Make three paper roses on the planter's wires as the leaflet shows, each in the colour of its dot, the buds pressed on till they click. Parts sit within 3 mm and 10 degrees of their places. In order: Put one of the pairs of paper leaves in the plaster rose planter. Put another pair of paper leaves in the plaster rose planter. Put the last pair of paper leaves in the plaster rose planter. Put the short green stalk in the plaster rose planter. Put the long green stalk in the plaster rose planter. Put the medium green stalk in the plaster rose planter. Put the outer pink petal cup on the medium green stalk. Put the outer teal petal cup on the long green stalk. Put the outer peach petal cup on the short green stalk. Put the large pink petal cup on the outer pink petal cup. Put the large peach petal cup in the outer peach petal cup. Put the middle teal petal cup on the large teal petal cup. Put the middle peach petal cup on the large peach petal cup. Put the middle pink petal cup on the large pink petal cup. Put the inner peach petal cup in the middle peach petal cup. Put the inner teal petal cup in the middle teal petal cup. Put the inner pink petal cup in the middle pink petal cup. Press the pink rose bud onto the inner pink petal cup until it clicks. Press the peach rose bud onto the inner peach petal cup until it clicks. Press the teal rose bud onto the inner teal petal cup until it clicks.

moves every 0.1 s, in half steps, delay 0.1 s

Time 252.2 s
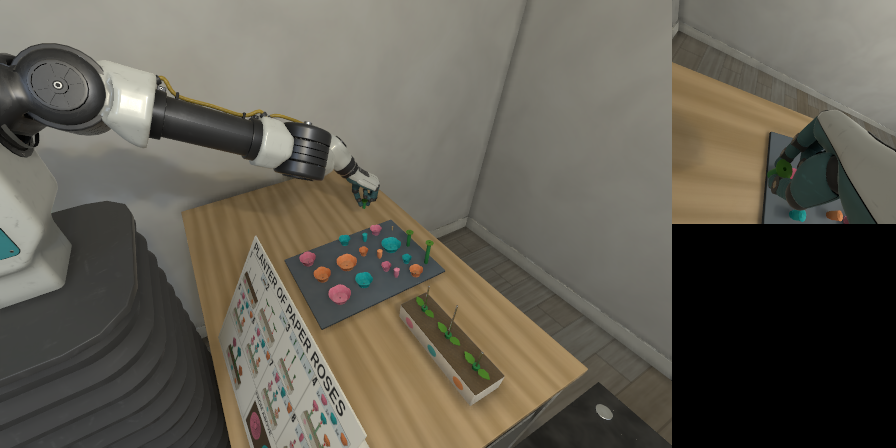C539 R513653456495600498600505508001t515534624i516556626m507544567r490541560l479540554e479568380

R408484485501538509500t501508498i501493498m500500498l500501499
R406480479500538504500r500501498
R410474474500538500500l500501499
R413470467499540498500t500507498m500501499
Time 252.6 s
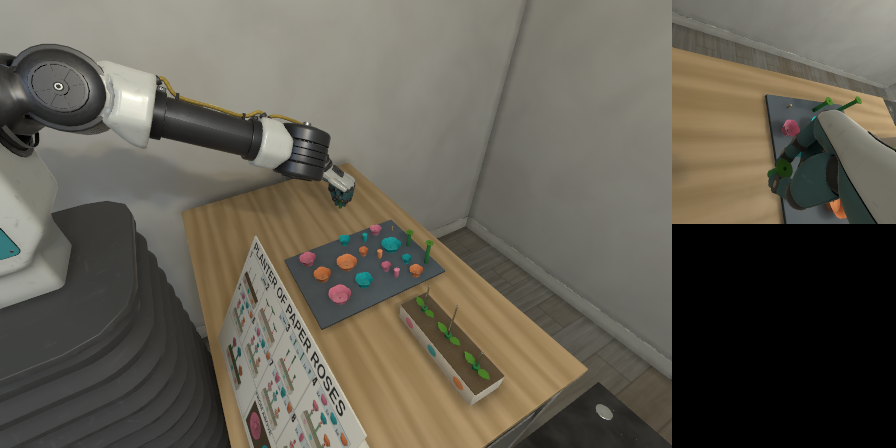C539 R494650453491600501598509481001t516534624i516556626m507544566r490542558l478541553e478569381

R424464465500536496500
R434462463497532492500
R451466467496526490500
R467476474496518493500
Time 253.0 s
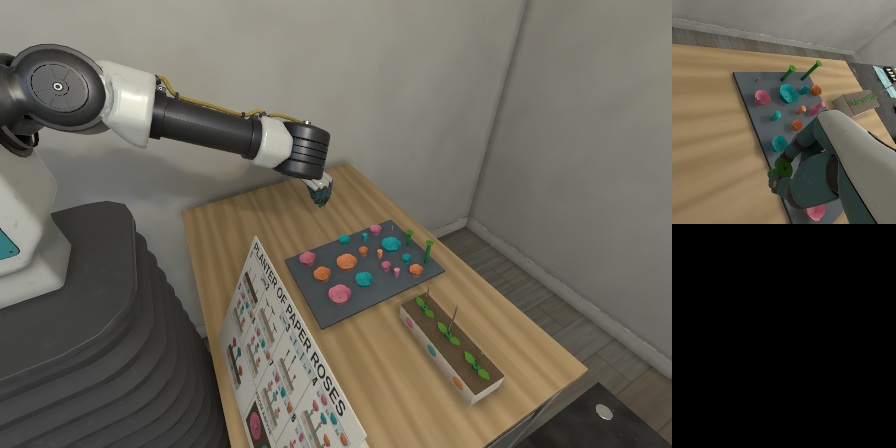C539 R479643446497600502590504457001t515534624i516556626m507545565r490542558l478541553e479568381

R479484482497510495500
R488490489498506497500t501506499i501494498
R493494493t501504499i501496498m500499501r500500501
Rm500499502l501499501
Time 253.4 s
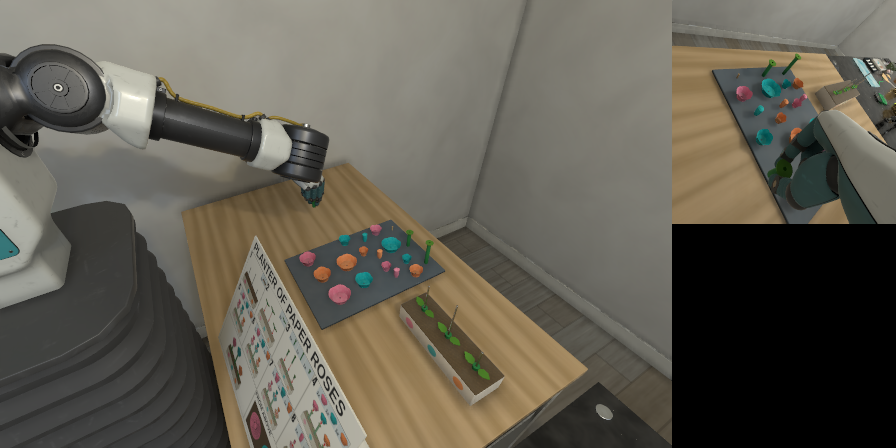C539 R476640443500600500587500450002t515534624i516556626m507545565r490542558l478541553e478570381

Rr500499502
Rt500505499i500496499l501499501
hold
hold
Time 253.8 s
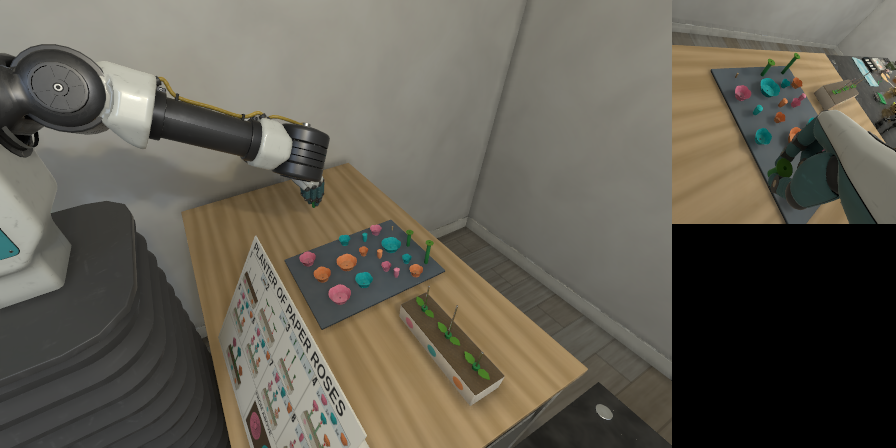C539 R476640442500600500587500451001t516535624i516557626m507544567r490541560l479540554e478569381

hold
R500498500
hold
R500498500
hold
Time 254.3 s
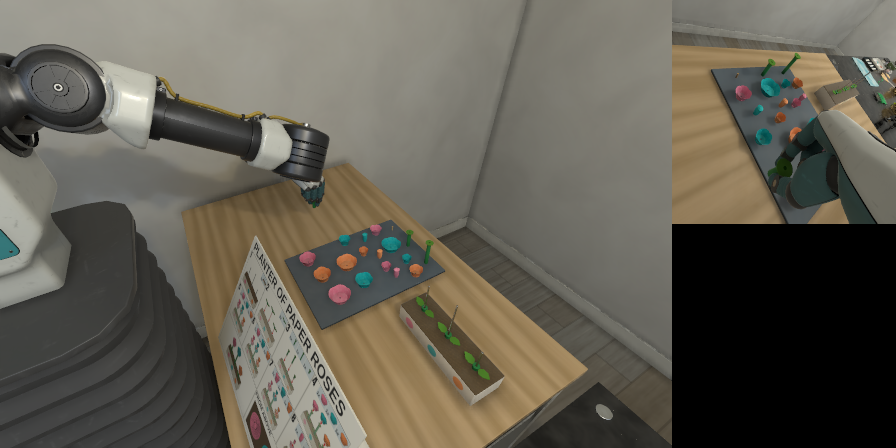C539 R476640442500600500587500451001t516535624i516557626m507544567r490541560l479540554e478569381

hold
R497496499 B499500499
B494503490
B484509473
B473516456
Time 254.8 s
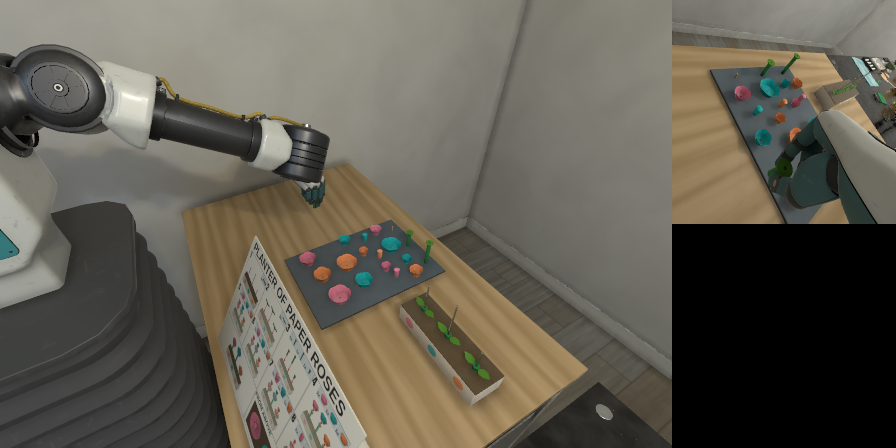C539 R477641441500600500586500450001t516535624i516557626m507544567r490541560l479540554e478570379

B466520444
B463522439
B465521442
B471517452
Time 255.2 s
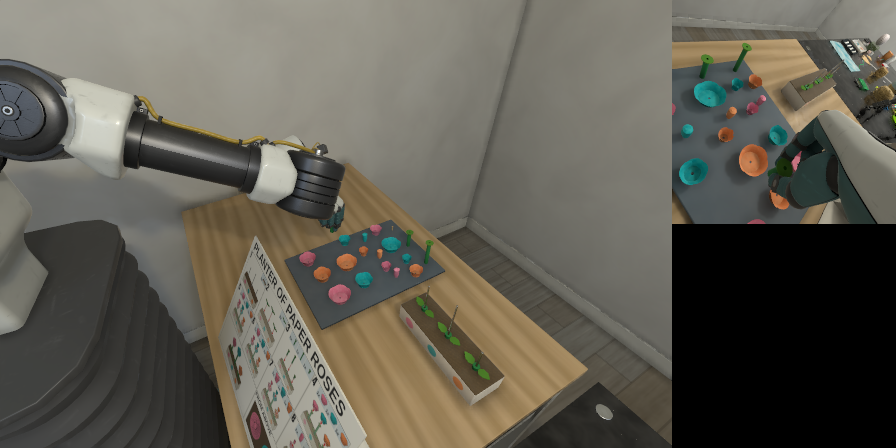C539 R492640407500600500578500437001t516535624i516557626m507544567r490541560l479540554e484568347

B481511468
B492504485
B494498488
B488494474
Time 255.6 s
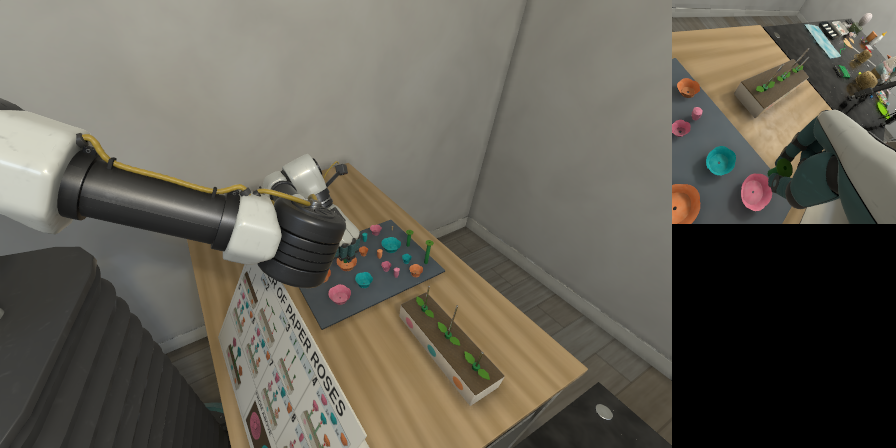C539 R498639383500600501571500429001t516535624i516557626m507544567r490541560l479540554e483571325

B478491456
B470489444
B466488438
B468489441
